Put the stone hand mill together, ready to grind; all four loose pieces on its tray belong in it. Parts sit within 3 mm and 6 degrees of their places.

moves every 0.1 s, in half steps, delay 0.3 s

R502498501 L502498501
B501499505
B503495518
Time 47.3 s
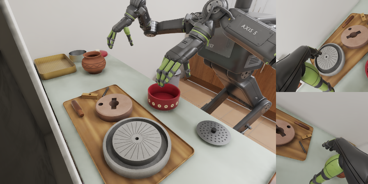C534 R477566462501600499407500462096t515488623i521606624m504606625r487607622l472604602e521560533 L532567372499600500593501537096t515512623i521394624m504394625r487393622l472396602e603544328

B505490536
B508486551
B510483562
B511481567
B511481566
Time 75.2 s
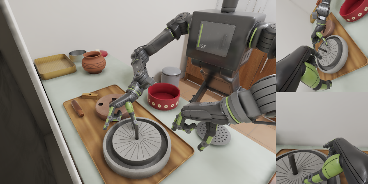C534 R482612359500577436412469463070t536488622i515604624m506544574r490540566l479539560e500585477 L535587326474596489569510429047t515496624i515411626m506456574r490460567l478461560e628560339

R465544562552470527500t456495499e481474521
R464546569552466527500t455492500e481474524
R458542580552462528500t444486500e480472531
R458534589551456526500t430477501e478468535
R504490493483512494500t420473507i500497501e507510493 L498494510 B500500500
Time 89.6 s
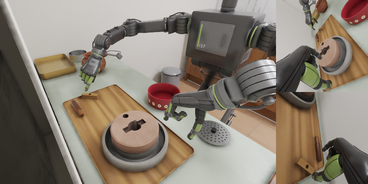C534 R437608424465593504489500401047t515504624i514589625m506544574r490540566l479539560e488556514 L532585332474596488568510427047t515495625i515411625m506457574r490459566l479461560e627555338

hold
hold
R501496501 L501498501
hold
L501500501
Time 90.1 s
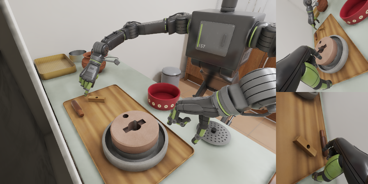C534 R435614426465594504488500401047t515504624i514589625m506544574r490540566l479539560e489558514 L533587332475596489569510428047t515495625i515411625m506457574r490459566l479461560e628556338

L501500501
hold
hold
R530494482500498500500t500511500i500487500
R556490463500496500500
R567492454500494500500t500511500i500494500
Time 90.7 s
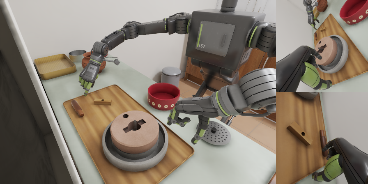C534 R435614426465594504488500401047t515504624i514589625m506544574r490540566l479539560e489558514 L533588332475596489569510428047t515495625i515411625m506457574r490459566l479461560e628556338

R566496456500494500500t500502500i500497500e496498482
R566504459500494500500t500502500
R559506463500494500500i501497500
R537506478t501511498i502488498m500500498r500500498l500501498
Rt500501500i501500500m500500501r500501500l501500500
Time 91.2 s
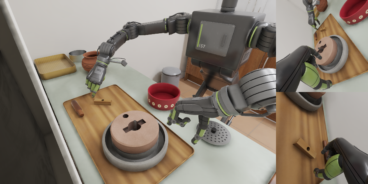C534 R449614416465594503492500400030t515516625i514577625m506544574r490540566l479539560e488558511 L533588332475596489569510428047t515495625i515411625m506457574r490459566l479461560e628556338

Rm500500501r500500501
Ri499506501r500500501l500500501
R501498501
hold
R501506501t500505500i500497500
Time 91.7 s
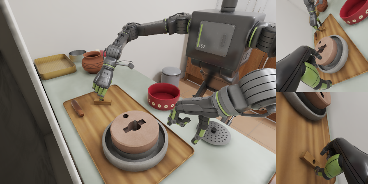C534 R456615412465594502494500400026t515518624i516575625m506544574r490540566l479539560e488559509 L533588332475596489569510428047t515495625i515411625m506457574r490459566l479461560e628556338

R500520503t501515498i501487498m500500498r500500498l500500498
R500532503t500506499i500496499m500499500r500500499l501500500
R500534503t501513497i501487498m500500498r500500498l501500498
R501526501t500494501i500505501m500500501r500500501l500500501
R501512501l500500501
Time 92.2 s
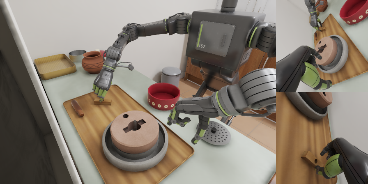C534 R455619413465594502494500400013t515527623i516568624m506544573r490540565l479539559e488561509 L533588332475596489569510428047t515495625i515411625m506457574r490459566l479461560e628556338

Rt500491501i499508501
Rt500496500i499503500
Rt500499500
Rt500506500i500496500
Rt500505500
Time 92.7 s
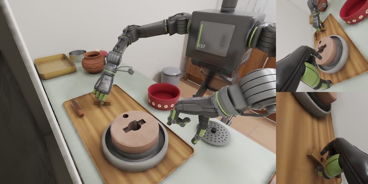C534 R455623413465594502494500400022t515521624i515573625m506543574r490540566l479539560e489562509 L533588332475596489569510428047t515495625i515411625m506457574r490459566l479461560e628556338

Rt500505500
Rt500504500i500496500
Ri500496500
Rt500503500i500496500
Rt500503500i500496500
Rt500504500i500496500
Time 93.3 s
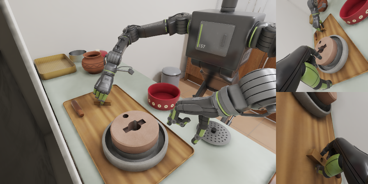C534 R455623413465594502494500400013t515528624i515568625m506543574r490540566l479539560e489562509 L533588332475596489569510428047t515495625i515411625m506457574r490459566l479461560e628556338

Ri500496500
Rt500506498i501494498m500500499r500500499l500500499
Rt501514495i502486495m500500497r500500497l500500497
Rt502520493i503480493l501500497
Rm500500497r500500497
Rt502519493m500500497r500500497l501501498
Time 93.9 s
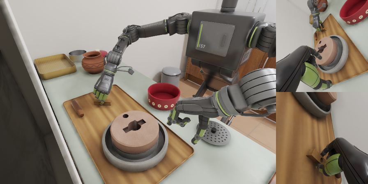C534 R455623413465594502494500400008t515531624i515563625m507544574r490540565l479539559e489562509 L533588332475596489569510428047t515495625i515411625m506457574r490459566l479461560e628556338

Rt501513496i502487496m500500497l500500498
Rt500508498i501493498m500500497r500500497l500500498
Rm500500497r500500497l500500498
R503484500m500500497l500501498
R504462499m500500497r500501498l500501498
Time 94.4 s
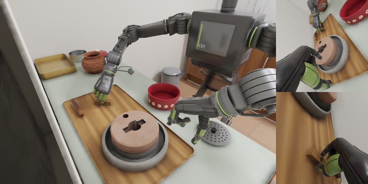C534 R455623413465594502494500400006t515532624i515563625m507544569r490540561l479540555e489562509 L533588332475596489569510428047t515495625i515411625m506457574r490459566l479461560e628556338

R510440490500494500500
R522424473500486500500m500501498r499501498l500501498
R532416461500480500500e492466477
R536414454500478500500
R542420448501478501500t501508498m500500499r500502499l500501500
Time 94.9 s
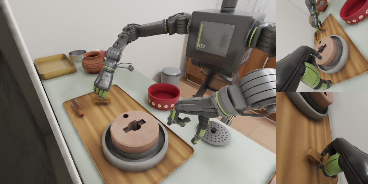C534 R457614411465594501497500400007t515531624i515563625m507544564r491541558l479541552e488558508 L533588332475596489569510428047t515495625i515411625m506457574r490459566l479461560e628556338

R546428441500476500500
R550444434500474500500
R556460426500474500500
R559478420500476500500e505490425
R561490419499476501500e510496421
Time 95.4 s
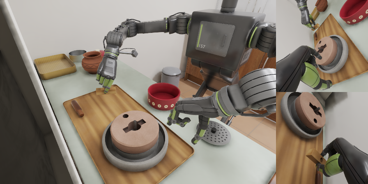C534 R467594397465594494518500402008t515531624i515563625m507545563r490543556l478542551e486551496 L533588332475596489569510428047t515495625i515411625m506457574r490459566l479461560e628556338

R562498420499476501500e514498420
R562498420500478500500
R561498419500478500500
R562498417499478501500
R558502424499478501500t501510497i501491497
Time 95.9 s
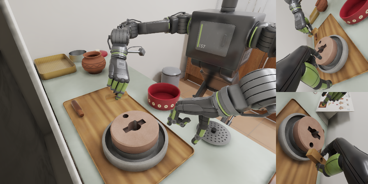C534 R483590375467594486540501408008t515531624i515563625m507545563r490543556l478542551e489550476 L533588332475596489569510428047t515495625i515411625m506457574r490459566l479461560e628556338

R550510434500480500500t501509498i501492498
R536512454500486500500t501511497i501490497
R517506480t501513496i502488496
Rt501510497i502489497
R498496507497500500500t501508498i501492498
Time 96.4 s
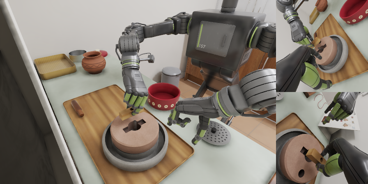C534 R498592354470594481557501418007t515531624i515563625m507545563r490543556l478542551e498552456 L533588332475596489569510428047t515495625i515411625m506457574r490459566l479461560e628556338

hold
hold
R496504504497500497500
R491508508494500494500
R493508510
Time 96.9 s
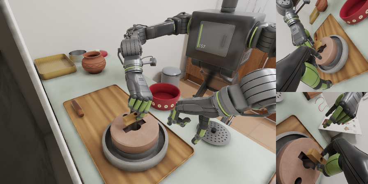C534 R499592353471593479558500419007t515531624i515563625m507545563r490543556l478542551e498552456 L533588332475596489569510428047t515495625i515411625m506457574r490459566l479461560e628556338

R498506507
R500506503
R501508501
R501508501
R501510504
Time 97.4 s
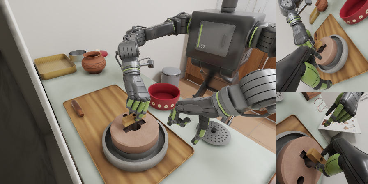C534 R498595354473594477558497419007t515531624i515563625m507545563r490543556l478542551e497555458 L533588332475596489569510428047t515495625i515411625m506457574r490459566l479461560e628556338

R501512504
R500512503
R500512503
R500510503
Re500496500
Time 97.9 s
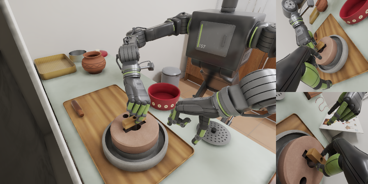C534 R498598354473594477558497419007t515531624i515563625m507545563r490543556l478542551e497557458 L533588332475596489569510428047t515495625i515411625m506457574r490459566l479461560e628556338

hold
hold
hold
hold
hold
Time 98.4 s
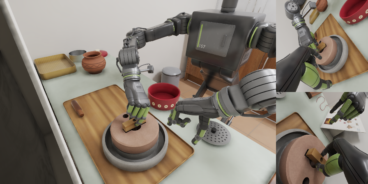C534 R498600354473594477558497419007t516531624i515563625m507545563r490543556l478542551e497557458 L533588332475596489569510428047t515495625i515411625m506457574r490459566l479461560e628556338

R500498506
hold
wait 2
R503500503500498500500
R503502503501496501500
R501504501
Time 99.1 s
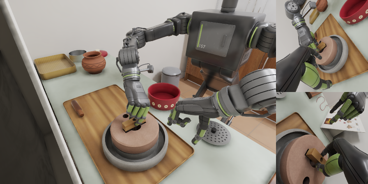C534 R498600354473594477558497419007t516531624i515563625m507545563r490543556l478542551e497557459 L533588332475596489569510428047t515495625i515411625m506457574r490459566l479461560e628556338

R501506501
R500508503
R500508503
R500506503
R500506503
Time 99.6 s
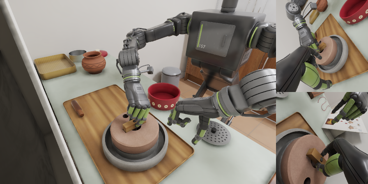C534 R498602354473594478560498420007t516531624i515563625m507545563r490543556l478542551e498558458 L533588332475596489569510428047t515495625i515411625m506457574r490459566l479461560e628556338

R500506503
R501504504
R501502504
hold
R500500503
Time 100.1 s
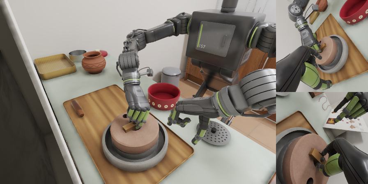C534 R498604354473594477560498420007t515532624i515563625m507545563r490543556l478542551e498559458 L533588332475596489569510428047t515495625i515411625m506457574r490459566l479461560e628556338

Rt501507498i502491497
Rt500506499i501492498
Rt500502499i500497499
R500498503t500499500i500501500
Rt500497500i500503500
Rt500494500i500505500
Rt500492500i500505500m500499505r500498504l501498503
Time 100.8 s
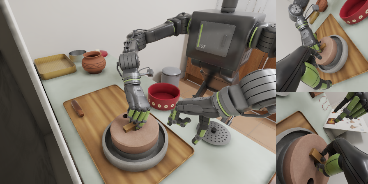C534 R498604354473594477560498420008t515531624i515564625m507545563r490543556l478542551e498559458 L533588332475596489569510428047t515495625i515411625m506457574r490459566l479461560e628556338

Rt500491501i500506500m500498507r500499504l500499503
Rt500490502i500507501m500498507r500498507l500499504
Rt500489502m499500503l500499502
R499492504t500488502i499507501m499500502r500500504l501498504
R500482506t500487502i499508501m500500502r500500502
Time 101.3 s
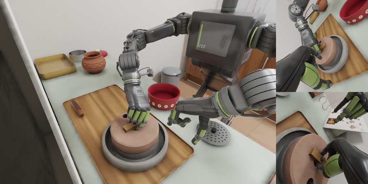C534 R498604354473594477560498420010t515530623i516567624m507543569r490541560l478541554e498559458 L533588332475596489569510428047t515495625i515411625m506457574r490459566l479461560e628556338

R499458504t500487502i499507501m500500502r500500502
R493438507499504499500t500496500i499500500m500500502l500500502
R466446528497518494500t500504500i500496500m500501503r500500501
R433472551496534490500t500506500m500501502
R411490564497544489500t500505500e471494567
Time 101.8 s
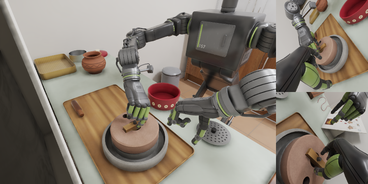C534 R497596354473594478559498419026t515517625i515574626m506543572r490540565l479539558e497555459 L533588332475596489569510428047t515495625i515411625m506457574r490459566l479461560e628556338

R407496568496546487500e472490563
R409496567495548489500i500499500
R411496567495548489500
R411496567497546489500
R409496567497546489500
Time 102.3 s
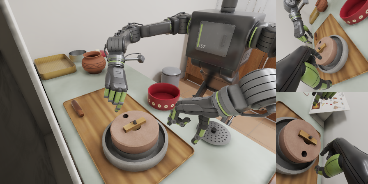C534 R475593370475596484524490403018t515523625i515571626m506543574r490540566l478539559e490553475 L533588332475596489569510428047t515495625i515411625m506457574r490459566l479461560e628556338

R409498567496546490500
R409498567495548489500e494494537
R409498567496548487500e497494528
R409498567496548490500e497496520
R410510565496548490500e498502513
